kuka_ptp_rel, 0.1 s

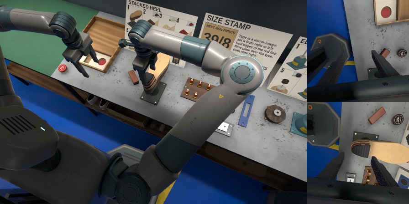R joints 114 29 -99 113 -70 85 -5, 514 -90 253, 0 0 -100, 100 -6 0, 78. L joints 115 43 -96 126 111 -89 -13, 462 184 261, -1 0 -100, 100 -6 -1, 79. Torso joints 666. Camera 112 -326 991, 35 21 -91, 36 -93 -7

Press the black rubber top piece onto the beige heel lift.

R: PTP_REL {A1 1.03, A2 2.43, A3 0.60, A4 1.62, A5 1.05, A6 1.12, A7 -0.50}
L: PTP_REL {A1 -0.04, A2 0.03, A3 -0.02, A4 -0.04, A5 -0.03, A6 0.00, A7 -0.07}
